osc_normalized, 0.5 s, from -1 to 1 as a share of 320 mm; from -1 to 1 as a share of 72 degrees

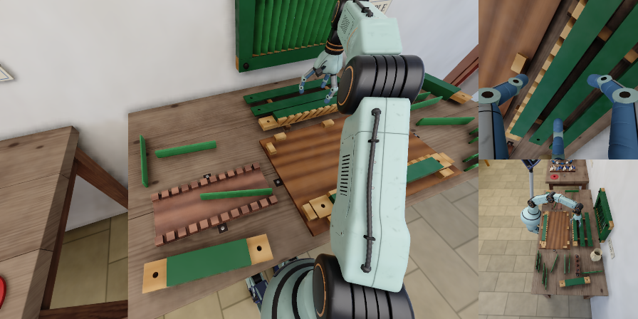R 535 -327 101, 0 0 -100, 100 4 0, 103, tips 0 -60 146, 51 30 147, -51 30 147. Base. Head -20 54. Camera 45 185 520, 55 -20 -81, -34 -94 0

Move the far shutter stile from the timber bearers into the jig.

[0.008, -0.021, -0.045, 0.003, 0.003, -0.022, -0.46, 0.000, 0.000, 0.000, 0.000, 0.000, 0.000, 0.000, 0.000, 0.000, 0.000, 0.000, 0.000, 0.000, 0.000]
